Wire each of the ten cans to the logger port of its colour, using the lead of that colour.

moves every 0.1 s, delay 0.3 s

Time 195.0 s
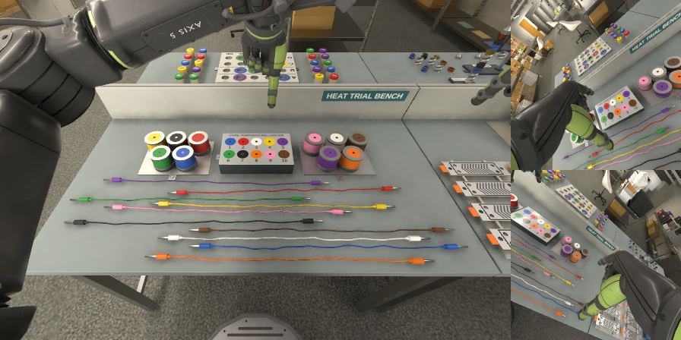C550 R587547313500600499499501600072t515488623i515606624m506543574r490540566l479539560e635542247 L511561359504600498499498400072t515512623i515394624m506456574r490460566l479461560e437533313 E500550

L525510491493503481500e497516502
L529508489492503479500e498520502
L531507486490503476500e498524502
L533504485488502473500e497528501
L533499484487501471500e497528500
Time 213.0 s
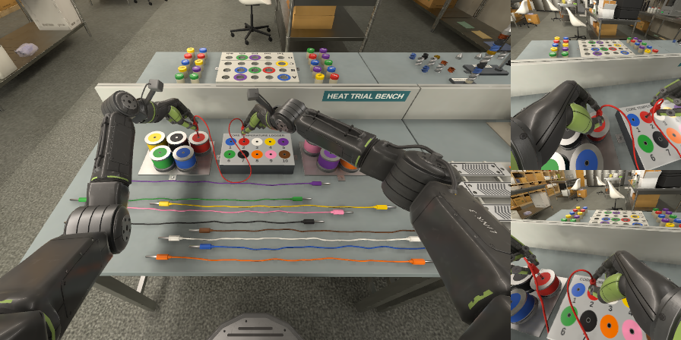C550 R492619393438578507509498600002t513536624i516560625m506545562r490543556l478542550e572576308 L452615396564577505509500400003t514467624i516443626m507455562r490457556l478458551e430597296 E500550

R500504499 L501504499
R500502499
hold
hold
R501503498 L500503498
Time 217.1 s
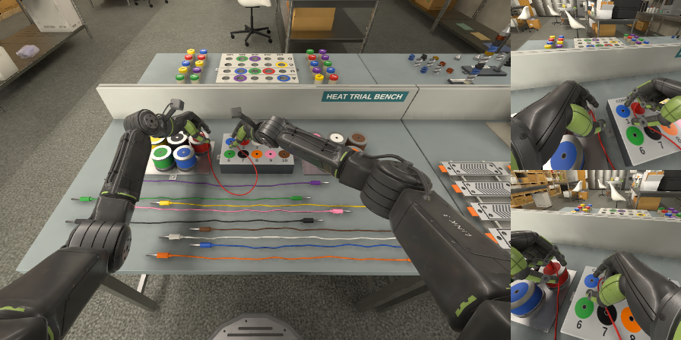C550 R482627390441581508508496600016t515525625i515569625m506544576r490540566l478539559e565579310 L462623393560580506508502400016t515475624i515431626m506456575r490460566l478461559e429602292 E500550

R530481482500499485500 L492487479501501516500m500500499r500499500
R537493479499499484500m500500499 L494495479501502517500
R542501478499499483500m500500499 L494499480501502517500
R543504478500499482500e526489495 L494503479500502517500
R542505477500499482500e525488494 L494504477500502517500
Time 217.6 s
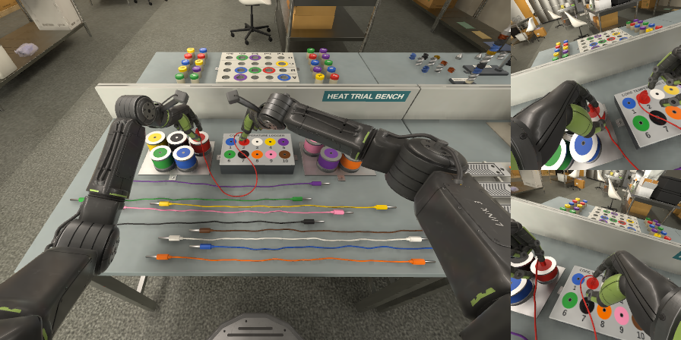C550 R495615384462592507507495600016t515525625i515569625m506544575r490540566l478539559e577569310 L456616385536593506505505400017t515475624i515431626m506456575r490460566l478461559e423602289 E500550

R541505477499499483500e523490493 L494504476501501518500
R540505477499500483500e520491493 L494505476501502518500
R541506477499500483500 L494506476501502518500
R541507477499499482500 L494508476501502518500
R541509477499499482500 L494508477501502518500
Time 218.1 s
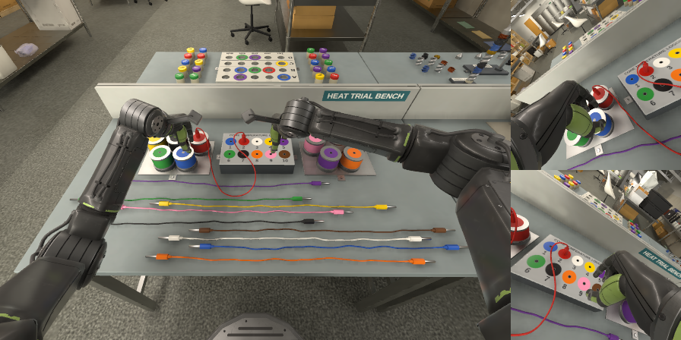C550 R519618372493600507504493600016t515525625i515568625m506544574r490540566l478539559e591563306 L451618373504600507500507400016t515475624i515431626m506456575r490460566l478461559e417604283 E500550

R541510478500499482500 L494509477501502518500
R541511478500500482500e515497491 L494510478501501517500
R540512477500500482500e513496492 L494511478501501517500
R539512478500499482500 L494511479501502517500
R538512478499499481500 L495512479500502517500
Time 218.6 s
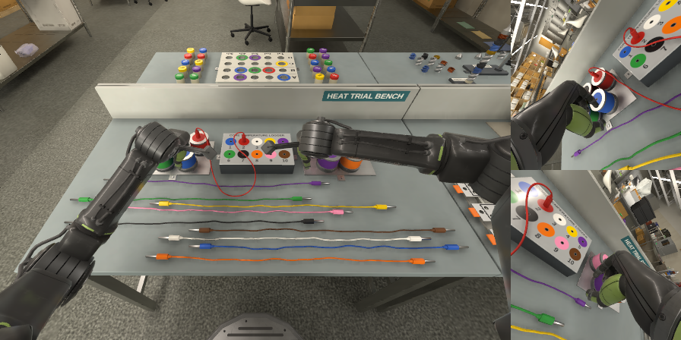C550 R543623360526596507500492600016t515525625i515568625m506544574r490540566l478539559e601561301 L447623361471595510494508401016t515475624i515431626m506456575r490460566l478461559e412607277 E500550

R539513478499500481500 L495511481501501516500
R540514478500500482500 L494511481501501515500
R540514478500499482500e510502491 L495511482501501514500
R540514478500499482500 L495513482500501514500
R537513480500500485500 L494514481500501514500
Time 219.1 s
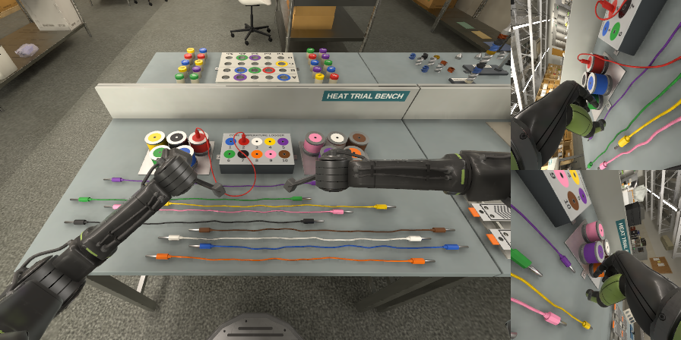C550 R566629349557582508497493600016t515525625i515568625m506544574r490540566l478539559e608562296 L442629350443581513489508401016t515475624i515431626m506456575r490460566l478461559e409609272 E500550

R532513481499500489500 L493515480501501514500
R526511485500500493500 L494513483501501510500
R519509489500500496500 L496510488500501505500e495500495
R510504494 L498505494
R503501498
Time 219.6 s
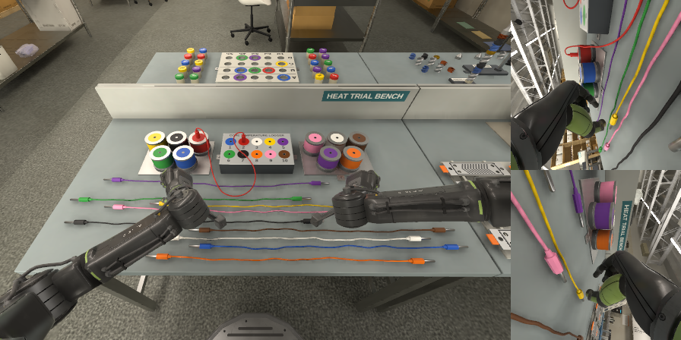C550 R586636338576564508494494600016t515525625i515568625m506544574r490540566l478539559e613565289 L438636340425564515485506401016t515475624i515431626m506456575r490460566l478461559e407611267 E500550

hold
hold
hold
hold
L499499499
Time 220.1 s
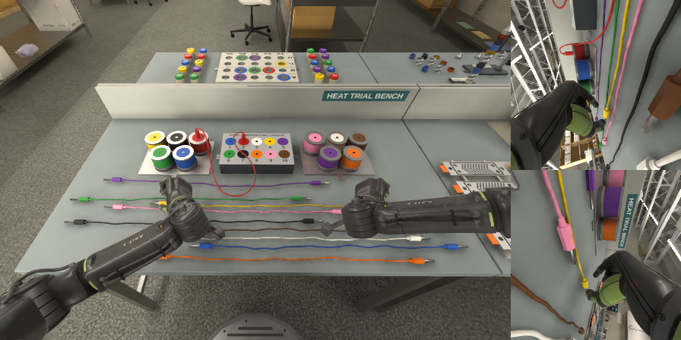C550 R590638337578562508494495600016t515525625i515568625m506544574r490540566l478539559e615565288 L438638338423562516484505401016t515475624i515431626m506456575r490460566l478461559e406610266 E500550

hold
R499498500
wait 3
R501505498500499499500t500506500i500497501e498500502 L499505500t500495500i500506500
R502511497500498499500e497503502 L498511500500500501500
R502512498500498499500t500506500i500496500 L498512499i500507500
R501509498500498500500t500506500i500493500 L500509499t500496500i501507500
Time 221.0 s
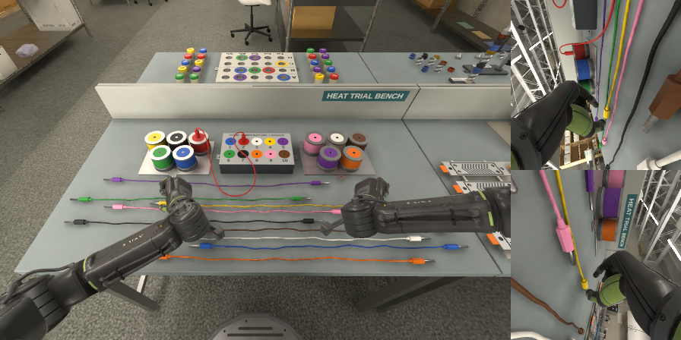C550 R590638337578562508494494600016t515525625i515568625m506544574r490540566l478539559e614565289 L437638338423562516484505401016t515475624i515432626m506456575r490460566l478461559e406610266 E500550

R500504499t500505500 L500504499t500496500i501507500
Rt501506500i500494500 L499502499i501507499
Rt502506500i501493500 Lt502495500i500507499
Rt502506498i501493498r500500499 Lt503495499i501507498m500501499
Rt503514495i502486495m500500497r500500497l501500498 Lt504486496i503515495m500501497r500500497l501499498
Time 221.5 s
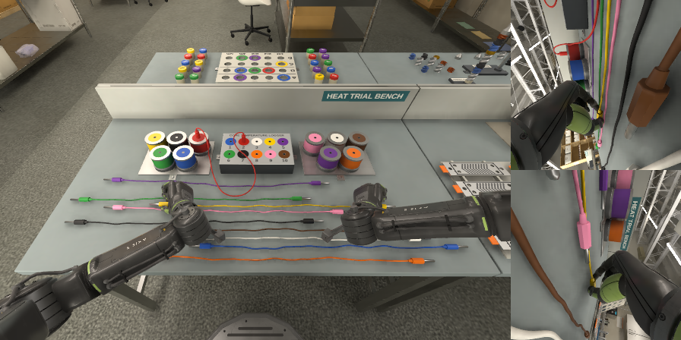C550 R591643337578562511491495599003t513534625i515561626m506544574r490540566l478539559e614567289 L437642339423561516484505401005t513469624i516442626m506456575r490460566l478461559e407611266 E500550

Rt504522491i504479490 Lt505477492i504522490
Rt504522491i504478490m500500497r500500497l501500497 Lt505476492i504523490m500500497r500500497l501500497
Rt504523491i504477490m500500497r500500497 Lm500500497r500500497l500500498
Ri504477491m500500497r500500497l501500498 Lm500500497r500500497l500500498
Rm500500497r500500497l500500498 Lm500500497r500500497l500500498
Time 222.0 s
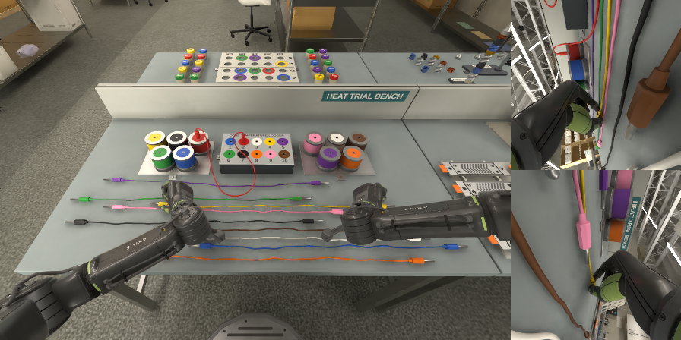C550 R591643337578562511491494599000t513536624i516559626m506544572r490540564l479539558e614567289 L437642339423561516484505401002t512468624i517445626m506457572r490460564l479460558e407611266 E500550

R497497500499500502500 L498494501500499498500i504523490m500500497r500500497l501499498
R494486503499500505500t507522492m500500497r500501497l500500498 L495484505500499494500
R490475510499500509500 L490474511500499489500m500500497r500499497l500499498
R485469517500500512500t508516495i499484494m500500497r500501498l500501498 L486469517500498485500
R480469522500501514500t507510497i497489496m500500497r500501498e501481503 L484469522501498483500
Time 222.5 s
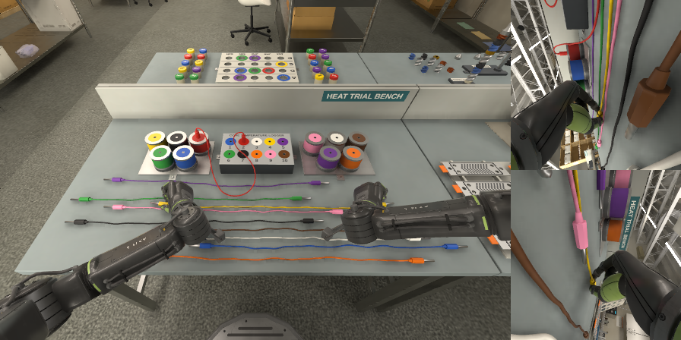C550 R590642337578562511491494599000t511537624i519558626m506544568r490540560l479539554e614566289 L437642339423562515484505401001t512467624i517446626m506457568r490460560l479460554e407611266 E500550

R476472524500501515500i498489496 L482471525501498482500t505476492m500499498r500499499l500499498
R473476523500501516500m500501498r500501499l500501499 L482475523500498482500
R470481519500501516500i501490496r499501499 L484479519500498482500
R467484516501500517500 L487482514501498483500m500499499r499499499
R465486514501500518500t500512496r500501499 L489484510501498485500
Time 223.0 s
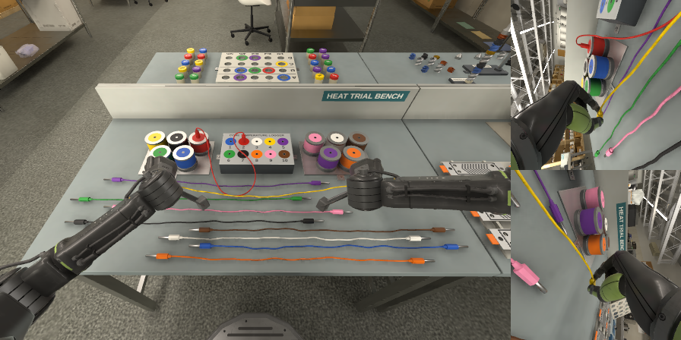C550 R580627348560580509494493600001t516535625i516559626m506544563r490541557l478540552e616557289 L430627350445583513490509401002t511468624i517446626m506456564r490458557l478458551e399603269 E500550

R463488512500501519500e491497509 L490487509500498487500e492492500
R462489511500501519500e490497510 L491488509500499487500
R462490510500500519500 L490488508501499486500
R463491510500500519500 L490489508501498486500
R463491510500501519500t499511497i502488497l500501500 L491489508500498486500
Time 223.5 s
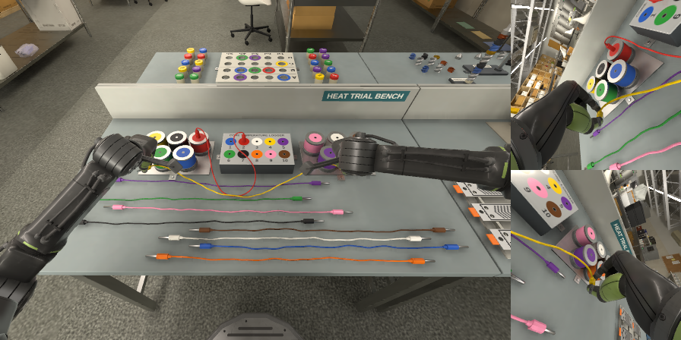C550 R562621355534594508498492600002t517535625i516559626m506545562r490542556l478541551e613556292 L425620357468594512496511401002t511467624i517446626m506455563r490458556l478458550e396599269 E500550

R464490510501501519500 L491489510500498486500
R464491512501501519500 L491490511500498486500
R466492514500501519500e489506508 L492491512500499486500t507477492r500499500
R469493517500501518500e489505508 L492492515501499485500
R474494519501500517500t502513496i502488496e489507507 L492492518501498484500
